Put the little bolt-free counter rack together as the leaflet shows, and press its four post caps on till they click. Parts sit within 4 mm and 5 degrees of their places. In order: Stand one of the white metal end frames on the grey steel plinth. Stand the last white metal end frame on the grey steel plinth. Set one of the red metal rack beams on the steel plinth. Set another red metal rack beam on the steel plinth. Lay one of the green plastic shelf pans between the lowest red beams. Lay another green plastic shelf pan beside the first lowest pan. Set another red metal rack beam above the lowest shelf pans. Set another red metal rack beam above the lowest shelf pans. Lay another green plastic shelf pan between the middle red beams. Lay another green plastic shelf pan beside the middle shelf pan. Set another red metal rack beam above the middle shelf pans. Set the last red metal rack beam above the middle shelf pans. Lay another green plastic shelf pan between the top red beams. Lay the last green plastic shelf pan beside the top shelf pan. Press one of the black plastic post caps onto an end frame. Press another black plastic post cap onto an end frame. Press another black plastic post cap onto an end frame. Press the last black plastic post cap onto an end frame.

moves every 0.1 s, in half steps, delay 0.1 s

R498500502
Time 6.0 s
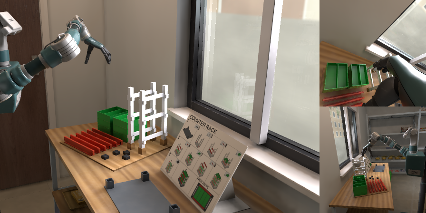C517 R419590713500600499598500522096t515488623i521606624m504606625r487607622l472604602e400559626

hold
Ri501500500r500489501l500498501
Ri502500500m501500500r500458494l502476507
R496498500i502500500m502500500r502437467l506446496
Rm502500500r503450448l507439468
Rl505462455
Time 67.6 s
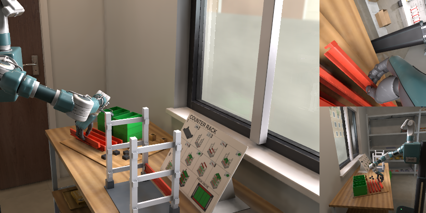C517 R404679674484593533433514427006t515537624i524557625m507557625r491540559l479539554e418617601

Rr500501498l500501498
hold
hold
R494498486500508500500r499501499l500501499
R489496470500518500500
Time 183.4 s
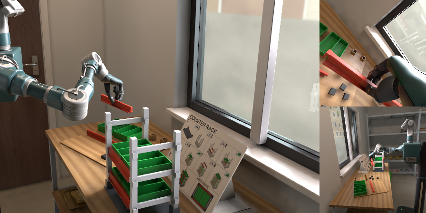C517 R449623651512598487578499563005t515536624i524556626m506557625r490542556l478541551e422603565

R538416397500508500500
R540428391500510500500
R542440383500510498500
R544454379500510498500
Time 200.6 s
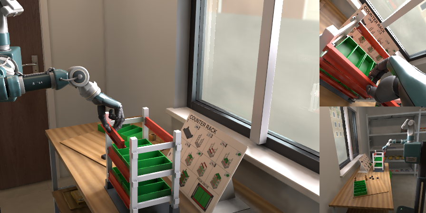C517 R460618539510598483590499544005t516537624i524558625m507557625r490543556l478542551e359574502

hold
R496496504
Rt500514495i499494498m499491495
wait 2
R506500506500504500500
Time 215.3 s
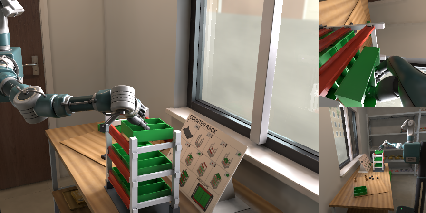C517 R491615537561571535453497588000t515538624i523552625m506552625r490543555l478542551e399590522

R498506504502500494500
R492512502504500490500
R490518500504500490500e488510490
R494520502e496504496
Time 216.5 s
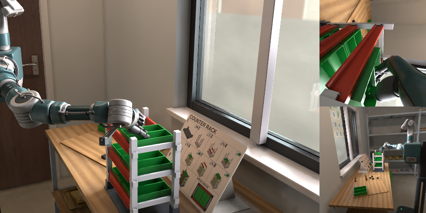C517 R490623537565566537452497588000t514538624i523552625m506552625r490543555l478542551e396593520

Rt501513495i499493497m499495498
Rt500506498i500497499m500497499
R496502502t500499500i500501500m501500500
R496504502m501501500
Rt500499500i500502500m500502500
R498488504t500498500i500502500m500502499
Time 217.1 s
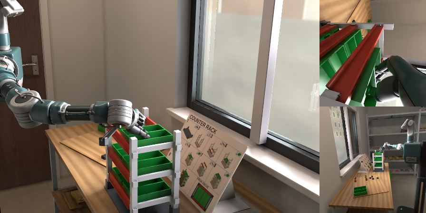C517 R490623537565566537452497588002t514536624i523553626m507553626r490543555l478542551e396593520

R498466504t500496500i500504500m500504499
R498440504t501494500i500508500m500508500r500499504l501498502
R496422502t501496500l501497504
R496412502r500498507l500499504
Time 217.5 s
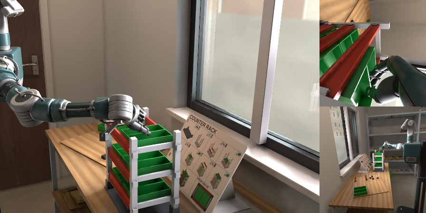C517 R491615537565567537452497588013t514532624i523560625m507560625r490542558l478541552e397590521

R496410502r500499503l500499503
R496422502r500500502
R496442502r500500502l500500502
R496468504r500500503
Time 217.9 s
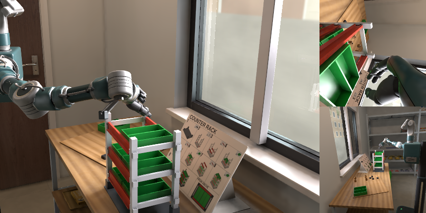C517 R491600537565567537452497588017t515531624i524562626m507562625r490541562l478539556e399585522

R496486504l501500502
Rr500500502l501500502
hold
Rl500500502
hold
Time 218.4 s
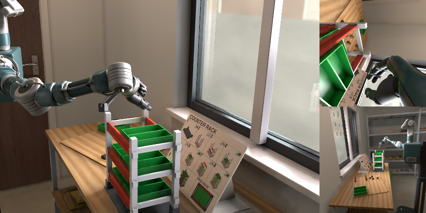C517 R491596537565567537452498588017t515530624i524562626m507562625r490541566l479539559e400583523

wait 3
R494502504
R494512504e500508500
R496528502e502524502
R496542502e506540504
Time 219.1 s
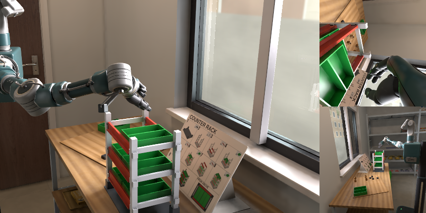C517 R491597537565567537452498588017t515530624i524562626m507562625r490541566l479539560e400584522

R496544504e508548506
R496536504e504538504
R496522504e502522504
Re502506504
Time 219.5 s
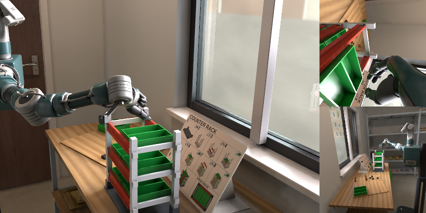C517 R491606537565567537452497588017t515530624i524562626m507562625r490541566l479539560e400593522

hold
hold
hold
hold
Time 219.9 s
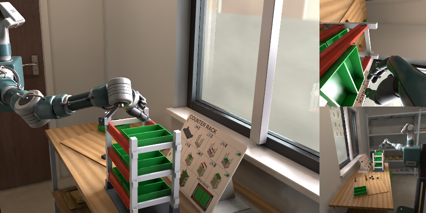C517 R491607537565566537452498588017t515530624i524562626m507562625r490541566l479539560e399593522

R483498521
R468498543500498500500
R448498566500496498500
R435498588500494498500
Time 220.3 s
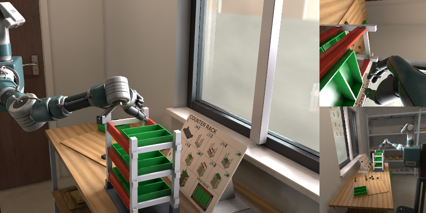C517 R485607544565566538451498587017t515530624i524562626m507562625r490541566l479539560e392596517

R428502608500494498500
R428506618500494500500
R434514622502494500500
R440520624502492500500
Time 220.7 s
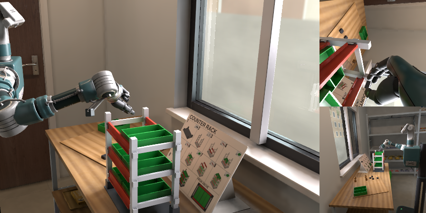C517 R471609567563566540448498585017t515530624i524562626m507562625r490541566l479539560e381597510

R448530624502492500500e492500496
R454536624500492498500
R462540625500494498500
R468546627502494500500
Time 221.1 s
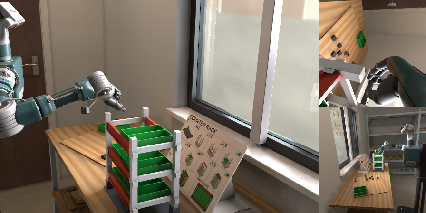C517 R462615590562566543444499583017t515530624i524563626m507562625r490541566l479539560e380598509

R474550627502494500500
R476552625500494498500e551532536
R476552625500494498500e555530542
R476552625500494498500
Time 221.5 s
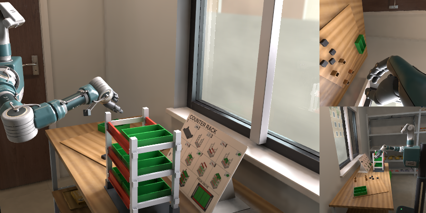C517 R457626615560566545441499581017t515530624i524563626m507562625r490541566l479539560e389604515

R476552625500494498500
R476552625500494498500
R476552625500494500500
R476552623500494500500e555534580
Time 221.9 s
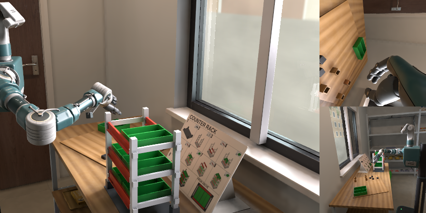C517 R451636641559565548438499578017t515530624i524563626m507562625r490541566l479539560e401612528

R476552623500494498500e551532584
R476552623500494498500e547534592
R476554625500496498500
R478554625500496498500
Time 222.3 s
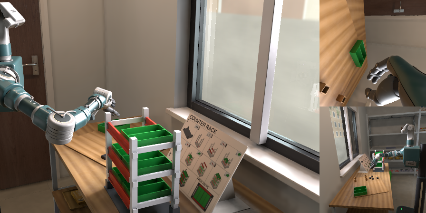C517 R446649670557565551434499575017t515530624i524563626m507562625r490541566l479539560e414621551

R476554625500494498500
R478554623500494498500
R478554623500494498500
R478554623
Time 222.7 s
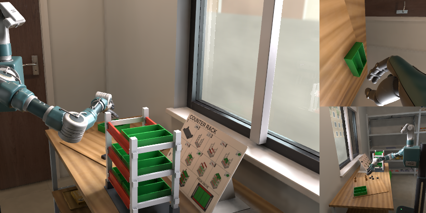C517 R441660696555564553431499572017t515530624i524563626m507562625r490541566l479539560e418629574

R476554623498496498500
R478554623498494498500
R478552619500494498500
R478550613500496500500e476500615
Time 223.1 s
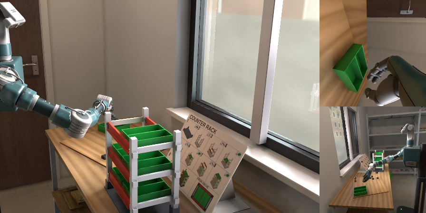C517 R436671721553564555428500569017t515530624i524563626m507562625r490541566l479539560e415634599

R483538589500496500500e483484593
R490526560e486486568
R497514528
R498504508500500498500
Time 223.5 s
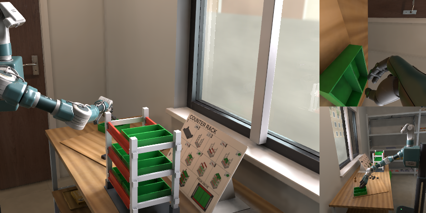C517 R433677735552565556427500568017t515530624i524563626m507562625r490541566l479539560e412632613

hold
hold
hold
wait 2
R502498498
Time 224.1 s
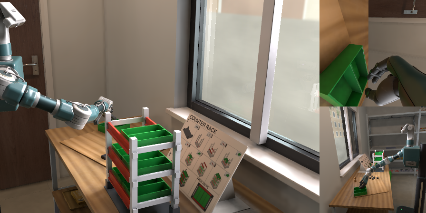C517 R433677735552564556427501568017t515530624i524563626m507562625r490541566l479539560e412632614

hold
R500500498
hold
hold
R496512498
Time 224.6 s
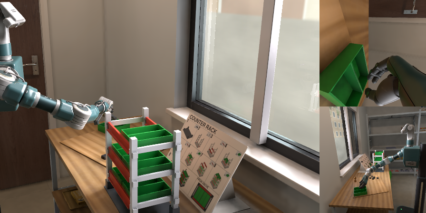C517 R434677735552564556427501568017t515530624i524563626m507562625r490541566l479539560e412632614

R496528498
R496540498502500502500
R496542500
R498540498e490512510
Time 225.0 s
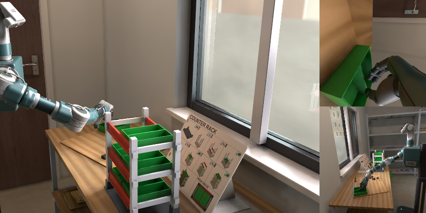C517 R434684735552564557427499568017t515530624i524563626m507562625r490541566l479539560e409636615

R498532500e498500510
R500516500
hold
R496498498
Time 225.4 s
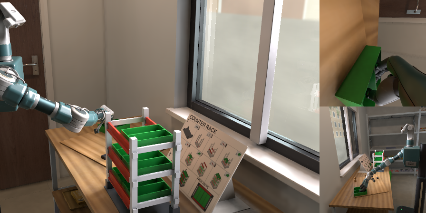C517 R434689735552564557427499568017t515530624i524563626m507562625r490541566l479539560e408636616

Rt500503500i500497500m500497500
Rt500505500i500495500m500494500
Ri500494500
Rt500504500i500494500m500494500
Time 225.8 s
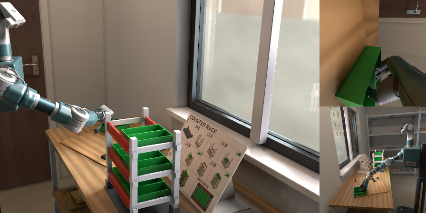C517 R434689735552564557427499568009t515534624i524558626m507557626r490541566l479539560e408636616

Rt500504500i500494500m500494500
Rt500504500i500494500m500494500
R498496500t500504500m500498499
R498482500t500504498i499497498m499497498l500500499
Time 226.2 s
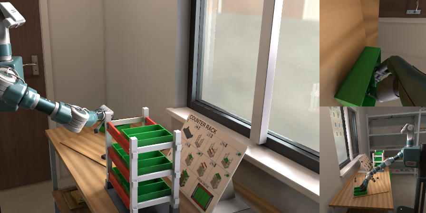C517 R434689735552564557427499568002t515536625i524553626m507553626r490541566l479539560e408636616

R498466500t501511496i498496497m499495497r500500498l500500498
R498456500t502516494i498493497m499492496r500500497l501500497
R498458498
R498474498i498492497r500500497l501501497
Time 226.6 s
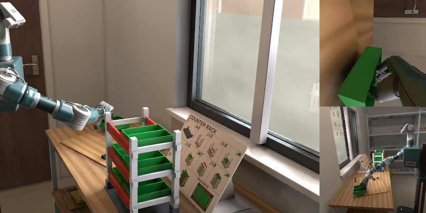C517 R434682735552564556427499568000t515538624i524553626m506552625r490541563l479539558e411633615

R498488500r500500497
Rt501515494l500500498
Rr500500497l500500498
R496496496
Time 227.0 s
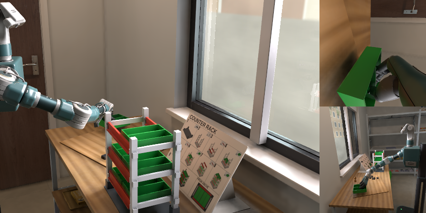C517 R434680735552564556427499568000t515538624i523553626m507552625r490540560l479540555e412631614

R501486480r500501497l500501498
R507472458500502500500
R519454427500504500500e537470423
R523438403500504500500t501514495r499501499l500501498e542460399
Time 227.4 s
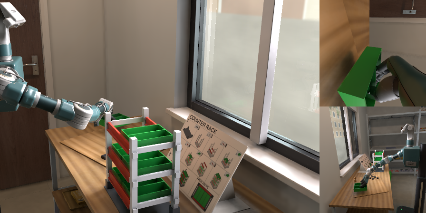C517 R435677729552564556427499569000t515538624i523553626m507552625r490541557l479541552e415630609

R526428389500506500500
R524426385500506500500
R524426385502506500500t500514495r500501499
R526426385
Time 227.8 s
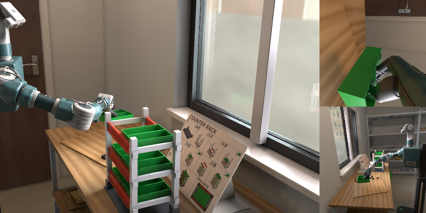C517 R441662706555564554430499572000t515538624i523553626m507552625r490542556l478542551e422622587

R526426387500504500500
R528424387500506498500e490452394
R526426387500506500500
R526426387500506500500
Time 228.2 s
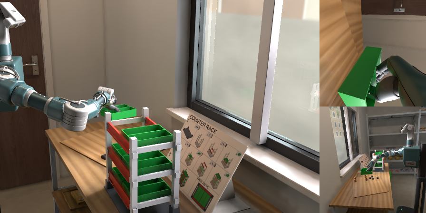C517 R447647682557563553433499574000t515538624i523553625m507552625r490543556l478542551e422614563

R526426387500506500500
R526426387500506500500
R526426387500504500500e457466418
R528424387500504500500e453466422
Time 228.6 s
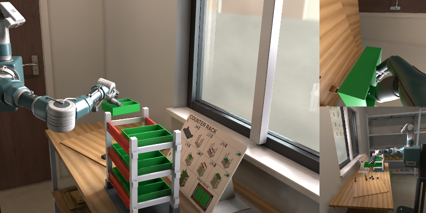C517 R453632658559563550436498577000t515538624i523553625m507552625r490543556l478542551e415607543

R528424385500506500500e450470430
R528424385500506500500e452474440
R528424387500506500500e454476448
R526424387500506500500e454478452
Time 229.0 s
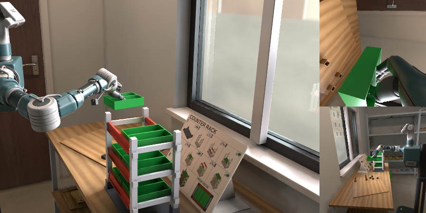C517 R461615631561563548440498580000t515538624i523553625m507552625r490543556l478542551e402599525

R526428385500506500500e455480458
R528432381500506500500e459480465
R530444377500506500500e461482469
R530456373500506498500e463488473
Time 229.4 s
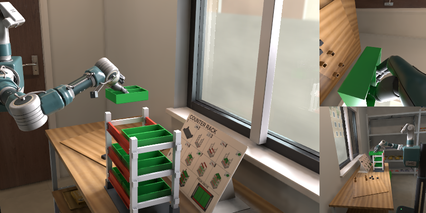C517 R466603609563563545443498582000t515538624i523553625m507552625r490543556l478542551e395595519

R531472369500506498500e467494477
R531486369500506500500e473492481
R531504369500506500500
R528516375500506500500
